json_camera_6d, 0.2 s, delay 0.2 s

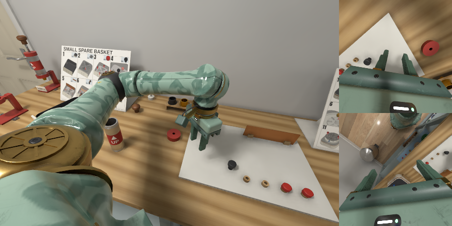R 339 141 -19, 0 80 61, -62 -47 62, 110. L 94 94 476, -1 80 60, -44 -54 71, 38. Base. Head 52 37. Camera 450, 0 -80 -61
{"right": {"position": [0.339, 0.141, -0.019], "rotation": [-0.783, 0.377, -0.495, -0.622, -0.474, 0.623], "gripper": 0.110}, "left": {"position": [0.094, 0.094, 0.476], "rotation": [-0.898, 0.259, -0.356, -0.441, -0.543, 0.715], "gripper": 0.038}, "base": [0.000, 0.000, 0.000], "head": [0.900, 0.651]}

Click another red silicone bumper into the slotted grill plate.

{"right": {"position": [0.339, 0.141, -0.019], "rotation": [-0.783, 0.377, -0.495, -0.622, -0.475, 0.623], "gripper": 0.110}, "left": {"position": [0.204, 0.133, 0.439], "rotation": [-0.948, 0.192, -0.254, -0.318, -0.571, 0.757], "gripper": 0.038}, "base": [0.000, 0.000, 0.000], "head": [0.899, 0.651]}
